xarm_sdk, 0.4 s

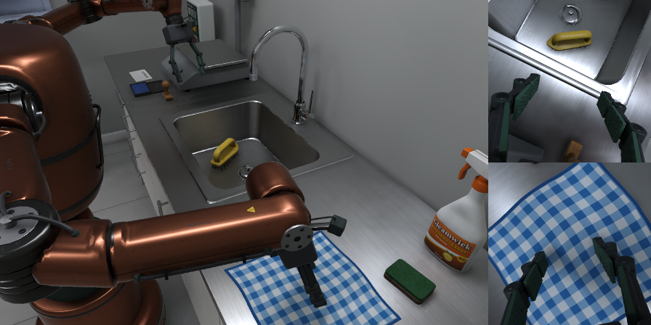R 513 -692 956, 33 -12 -94, -35 -94 0, 72. L 573 209 1044, 9 -41 -91, -98 -21 0, 90. Camera 209 -1008 1568, 35 72 -60, 90 -44 0
right.set_servo_cartesian([513.4, -691.9, 955.6, -179.8, -20.5, -20.5])
right.set_gripper_position(441)
left.set_servo_cartesian([573.1, 209.0, 1044.4, -180.0, -24.6, -78.0])
left.set_gripper_position(552)

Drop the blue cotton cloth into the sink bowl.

right.set_servo_cartesian([514.4, -693.8, 942.4, -180.1, -20.6, -20.5])
left.set_servo_cartesian([573.3, 209.2, 1044.2, -180.0, -24.5, -78.1])
